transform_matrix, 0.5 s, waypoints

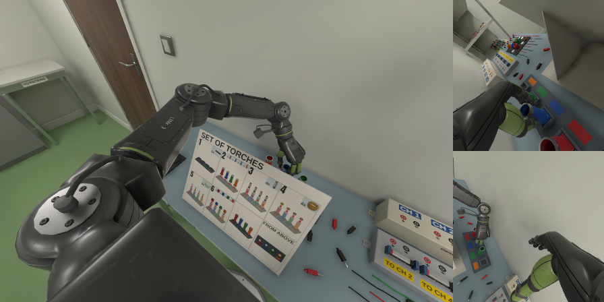R 489 -131 531, -1 -1 -100, 86 50 -1, 96, tips 15 -12 123, 21 106 124, 4 106 125, -13 107 122, -28 104 102. L 528 108 105, 2 -1 -100, 30 95 0, 21, tips 14 -29 124, 24 -65 124, 6 -67 125, -10 -43 56, -22 -42 51. Base. Head 38 47. Camera 88 49 621, 54 42 -73, 62 -79 0
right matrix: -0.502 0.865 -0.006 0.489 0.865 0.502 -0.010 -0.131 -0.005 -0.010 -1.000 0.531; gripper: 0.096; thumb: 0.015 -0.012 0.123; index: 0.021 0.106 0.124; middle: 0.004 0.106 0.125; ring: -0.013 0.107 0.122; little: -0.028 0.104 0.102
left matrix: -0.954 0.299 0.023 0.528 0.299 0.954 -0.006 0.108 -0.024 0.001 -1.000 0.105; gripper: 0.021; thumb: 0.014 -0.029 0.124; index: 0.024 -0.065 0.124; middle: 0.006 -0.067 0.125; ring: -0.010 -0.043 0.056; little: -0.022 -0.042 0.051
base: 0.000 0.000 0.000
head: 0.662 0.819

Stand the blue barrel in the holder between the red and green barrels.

right matrix: -0.502 0.865 -0.006 0.489 0.865 0.502 -0.010 -0.131 -0.005 -0.011 -1.000 0.531
left matrix: -0.954 0.299 0.023 0.528 0.299 0.954 -0.005 0.110 -0.024 0.002 -1.000 0.099; gripper: 0.006; thumb: 0.016 -0.052 0.116; index: 0.022 -0.055 0.121; middle: 0.006 -0.054 0.120; little: -0.021 -0.041 0.052
